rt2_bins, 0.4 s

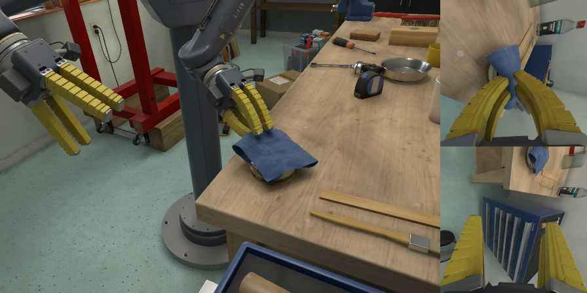R 642 -401 174, 43 48 -76, 60 48 65, 108. L 649 -95 74, 85 18 -50, 49 10 87, 1. Camera 1138 -398 429, -77 32 -55, 43 90 -7

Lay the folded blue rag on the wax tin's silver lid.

0 128 128 128 128 128 128 5 129 128 131 127 133 128 164
